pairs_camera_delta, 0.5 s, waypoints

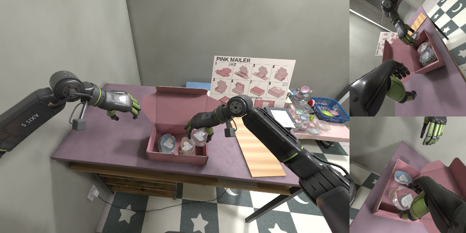R 95 87 640, -4 70 72, -96 -23 17, 57, tips 16 7 124, 21 79 125, 4 79 125, -13 80 122, -27 75 109. L -186 1 582, -8 42 91, -97 16 -16, 50, tips 15 -14 124, 21 -79 126, 4 -79 125, -13 -80 122, -28 -82 109. Base. Head 3 46. Camera 1430, 1 -70 -71

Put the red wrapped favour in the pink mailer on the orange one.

R: position x=-36 y=-3 z=+18 rotation rx=+0.5 ry=-7.9 rz=-8.3 grip=-15 thumb thumb_x=+0 thumb_y=+12 thumb_z=+0 index index_x=+0 index_y=-7 index_z=-1 middle middle_x=+0 middle_y=-5 middle_z=-1 ring ring_x=+0 ring_y=-1 ring_z=+0 little little_x=+0 little_y=+0 little_z=+0 | L: position x=+0 y=+0 z=+0 rotation rx=+0.1 ry=+0.1 rz=-0.1 grip=+1 thumb thumb_x=+0 thumb_y=+0 thumb_z=+0 index index_x=+0 index_y=-1 index_z=+0 middle middle_x=+0 middle_y=-1 middle_z=+0 ring ring_x=+0 ring_y=+1 ring_z=+0 little little_x=+0 little_y=+0 little_z=+0 | base forward=+0 left=+0 turn_left=+0.0
